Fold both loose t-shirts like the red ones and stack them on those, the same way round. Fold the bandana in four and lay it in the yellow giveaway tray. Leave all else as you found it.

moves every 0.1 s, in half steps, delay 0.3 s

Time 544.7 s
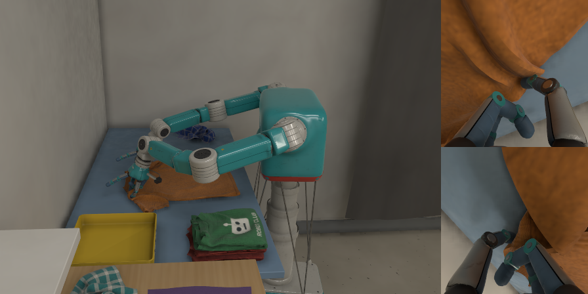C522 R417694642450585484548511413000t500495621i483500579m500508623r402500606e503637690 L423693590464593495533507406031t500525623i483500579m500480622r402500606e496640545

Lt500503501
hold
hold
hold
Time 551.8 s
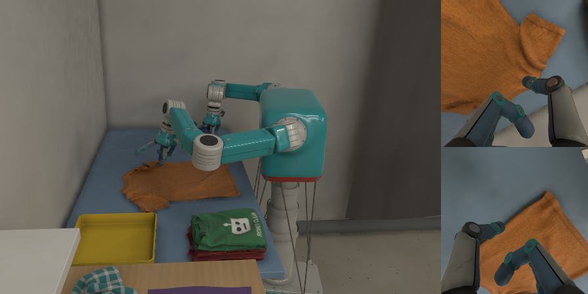C522 R497668678491600499522501402040t500474623i483500579m500527623r402500606e507626750 L452661597476597497522502402034t500523623i483500579m500476623r402500606e499624536

R519508493 L476506559502502510500
R521510492500502496500 L474510566501502513500
R523512493500502496500 L472512571499500513500
R525516492501504497500 L470514578499500515500
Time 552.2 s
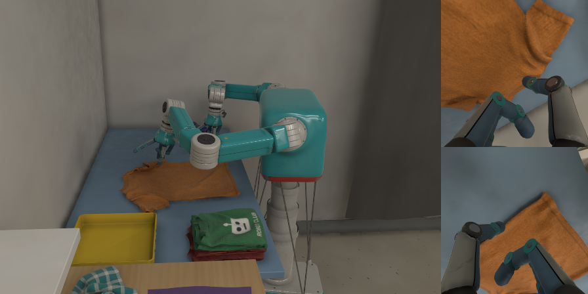C522 R499670677492600499521500402040t500474623i483500579m500527623r402500606e506628749 L449661605471596498520504402034t500523623i483500579m500476623r402500606e495625544

R525518492501502497500 L468518583499502515500
R526518490500502496500 L468522583499502515500
R526518490 L469524585499500513500
R524518491501502497500 L471526584497500514500
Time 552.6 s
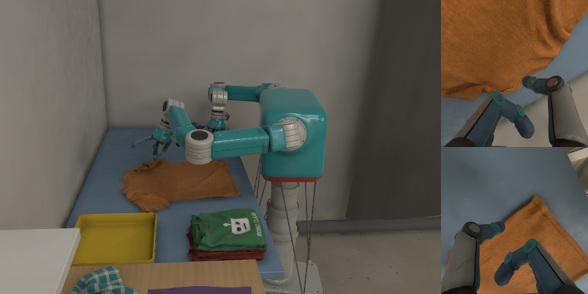C522 R504673676494600499519500402040t500474623i483500579m500527623r402500606e506630748 L442664619463593498520506402034t500523623i483500579m500476623r402500606e491627555

R522518491 L473530579495500515500
R521520492501502497500 L475534574494498513500
R521518492 L477534569494498511500
R518516491501500497500 L482532563493500509500
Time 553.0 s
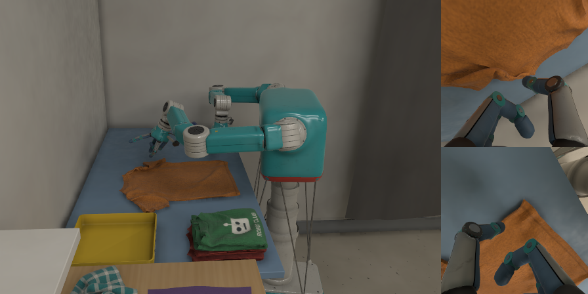C522 R509677674497600500518501402040t500474623i483500579m500527623r402500606e505633745 L435670637454589497519506402034t500523623i483500579m500476623r402500606e488629573

R514514492502500499500 L485528555493500509500
R513514495502502499500 L486526546493498509500
R511510496 L489522539496498506500
R507504497502500499500 L495512521497500503500
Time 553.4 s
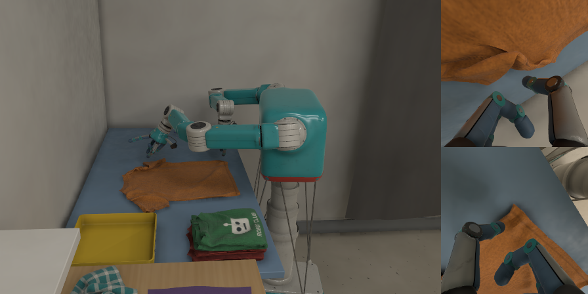C522 R513682672499600501517501401040t500474623i483500579m500527623r402500606e505636743 L429678652448585492519503402034t500523623i483500579m500476623r402500606e490632592

hold
hold
hold
R500504500 L503502501501498497500
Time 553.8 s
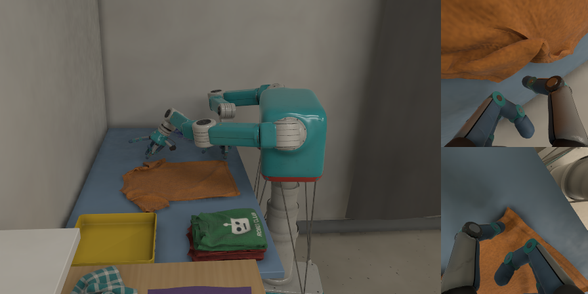C522 R515684671499600502516502401040t500474623i483500579m500527623r402500606e504638741 L427683660444582488520499402034t500523623i483500579m500476623r402500606e495634605

R502510499 L503508501502494495500
R502516499 L503516503503494492500
R502520499 L503518503503494492500
R503522497 L503520501502496493500
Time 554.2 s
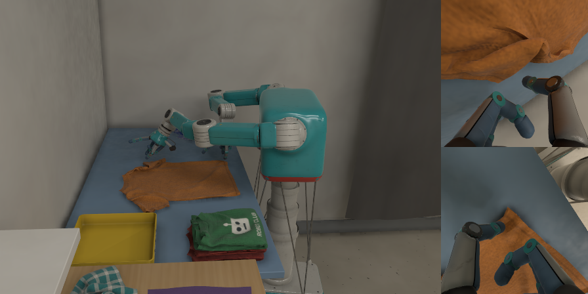C522 R515685671499600503516503401040t500474623i483500579m500527623r402500606e505639741 L427684660445583488521500402034t500523623i483500579m500476623r402500606e495634607

R504524499 L503522501
R502522499 L503522501499498498500
R500520500 L500520500500498500500
R502518499 L502516499
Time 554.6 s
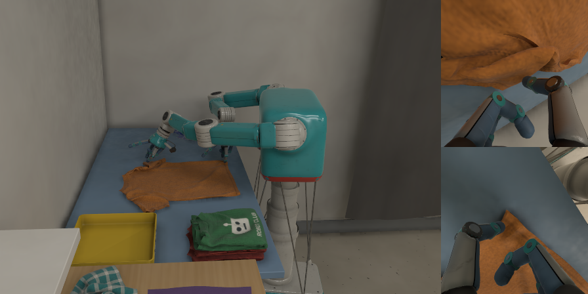C522 R515690671499600503516503401040t500474623i483500579m500527623r402500606e505642741 L427689661450586487525500403034t500523623i483500579m500476623r402500606e497636610

R502514499 L502514499
hold
R501502502500500500500
hold
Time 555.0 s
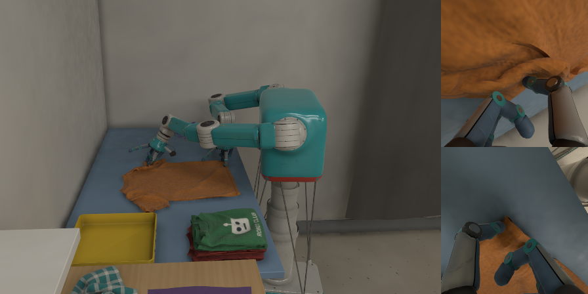C522 R515695671499600502517503401039t500474623i483500579m500526623r402500606e506644741 L427694661451586487526500403034t500523623i483500579m500476623r402500606e499638612

R501502502
hold
Lt500493500m500508500
Lt500490502m500507501
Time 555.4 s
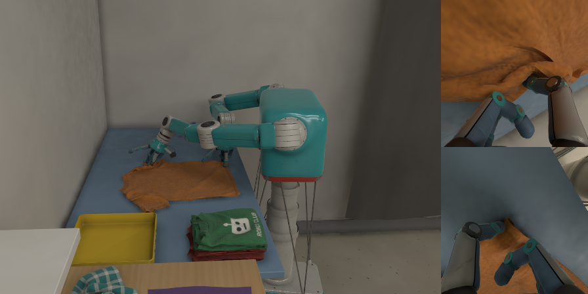C522 R515695670499600502517502401038t500474623i483500579m500525622r402500606e506644741 L427694661451586487526500403033t500523623i483500579m500476623r402500606e499638613

Lt500489501m500507501
Lt500486498m500509499
Lt500488496m500510497
Lm500511496
Lm500511496
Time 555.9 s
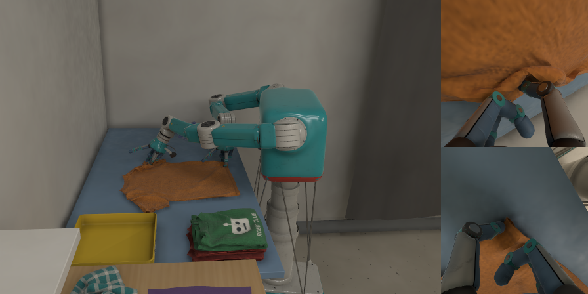C522 R515695670499600502517502401038t500474623i483500579m500525622r402500606e506644741 L427694661450586487526500403013t500511623i483500579m500484624r402500606e499638613

Lt500496497m500510496
Lt500494496
hold
hold
Rt500509502m500493501
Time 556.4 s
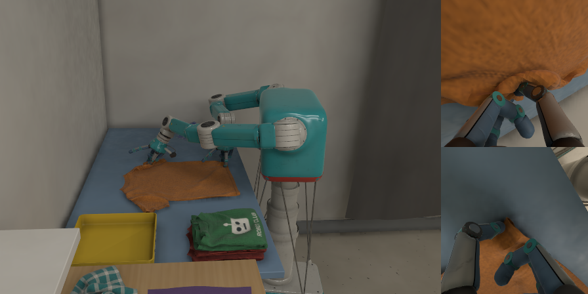C522 R515695670499600502517502401038t500474623i483500579m500525622r402500606e506644741 L427694661451586487526500403001t500505622i483500579m500491622r402500606e499638612

Rt500510502
Rt500512500m500493501 Lt500495497
Rt500516497m500493501
Rt500514496m500492500
Rm500492499
Rm500491498
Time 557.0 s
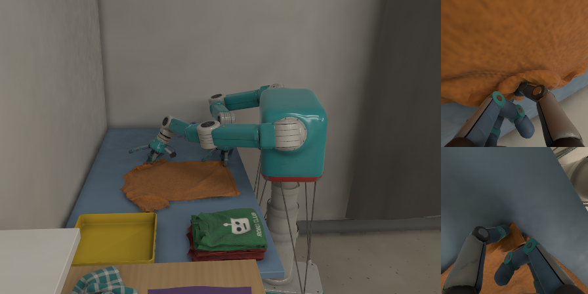C522 R515695670499600502517502401019t500485624i483500579m500518623r402500606e506644741 L427694661451586487526500403001t500506622i483500579m500491622r402500606e499638612

Rt500504497m500490497
Rt500506496m500490497
Rm500490497
hold
